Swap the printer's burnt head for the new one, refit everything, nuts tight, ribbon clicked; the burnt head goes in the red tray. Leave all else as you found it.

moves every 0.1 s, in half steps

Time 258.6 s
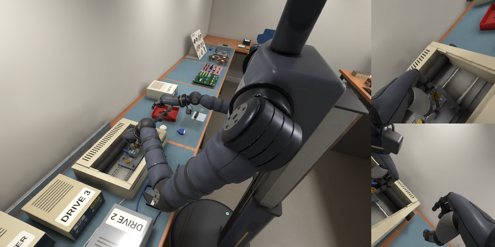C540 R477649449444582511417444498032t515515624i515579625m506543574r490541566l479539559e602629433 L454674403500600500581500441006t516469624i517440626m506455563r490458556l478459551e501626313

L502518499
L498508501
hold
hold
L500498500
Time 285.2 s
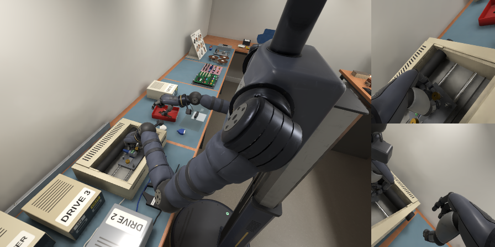C540 R477649449444582511417444498032t515515624i515579625m506543574r490541566l479539559e602629433 L454678403500600500581500441010t514472625i516438626m506457574r490460566l479461560e503627313

Lt501493498
Lt501486497i501508497m500500497r500500498l500499498
Lt502481495i502513495r500500497l501500497
Lm500500497
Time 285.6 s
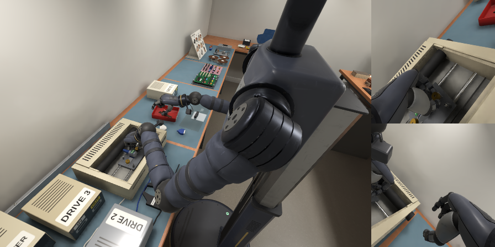C540 R477649449444582511417444498032t515514624i515579625m506543574r490541566l479539559e602629433 L454679403500600500581500441007t514470625i515439626m506456572r491460564l479461558e503627313

Lt502484495m500500497r500500497l501500497
Lm500500497r500500497
Lm500500497l500500497
Lm500500497r499500497l500500498
hold
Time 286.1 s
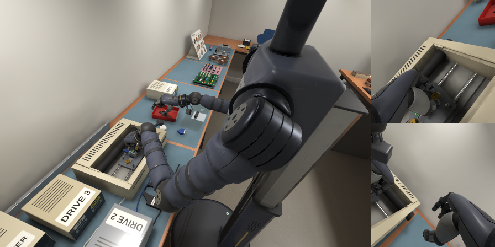C540 R477649449444582511417444498032t515515624i515579625m506543574r490541566l479539559e602629433 L454679403500600500581500441007t514470625i515439625m507456567r490460559l479461554e503627313

Lm500500497r500499497l500499498
hold
Lm500500497r500499498
hold
Lm500499498r499499499l500499499
hold
hold
Lm500500499r500498499l500499499
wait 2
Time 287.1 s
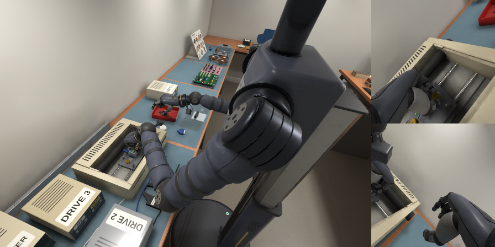C540 R477649449444582511417444498032t515515624i515579625m506543574r490541566l479539559e602629433 L454679403500600500581500441008t514470625i515439625m507455563r490457556l478458551e503627313

Lt501491497i501509497m500500501r500501501l500501501
Lt500503500i500497500m500500503r500502502l500501502
Lt500505500i500495500r500502503l501501503
Lm500500503r500501503
Lt501502500i499497500m500500502l501500502
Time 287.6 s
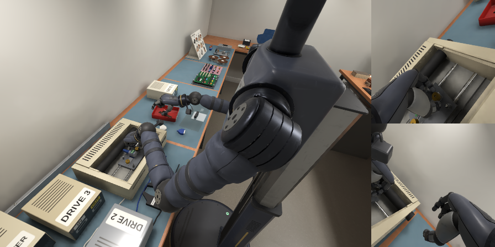C540 R477649449444582511417444498032t515514624i515579625m506543574r490541566l479539559e602629433 L454678403500600500581500441015t514475625i516435625m507455566r490459559l479459554e503627313

Lm500500502r500500502
Lt502499500i500501500m500500502l500500501
Lt501494499i501506499
Lt501486497i502514497r500500501l500500501
Lt501481496i503519496m500500501
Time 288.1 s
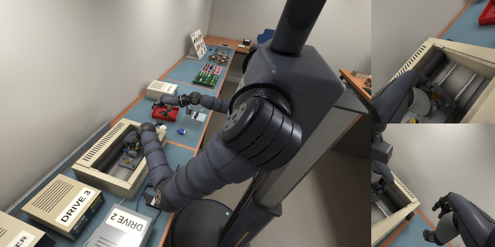C540 R477649449444582511417444498032t515515624i515579625m506543574r490541566l479539559e602629433 L454679403500600500581500441008t516471624i516439625m507455568r490459561l478459555e503627313

Lt497483496i503517495r500500501
hold
Lt497483495m500500501
Lt498482495i502516494r500500501l501500501
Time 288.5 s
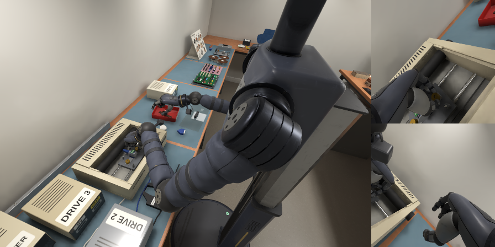C540 R477649449444582511417444498032t515514624i515579625m506543574r490541566l479539559e602629433 L455678404500600500581500441007t513470624i517441625m507455569r490459562l478459555e503627313

Lt499481496i503516494
Lt499480496
Lt500480496i503517494
Lt502480496
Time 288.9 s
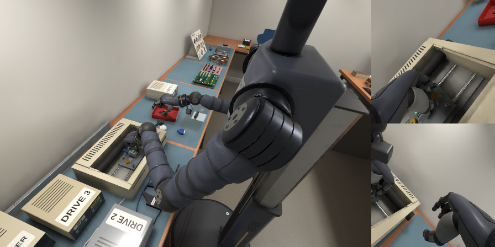C540 R477649449444582511417444498032t515515624i515579625m506543574r490541566l479539559e602629433 L455678403500600500581500441003t507467625i524444625m507455570r490459563l479459556e503627313

Li499517494
Lt495497500i502500501
Lt494500500i504497501
Lt495501499i504495500
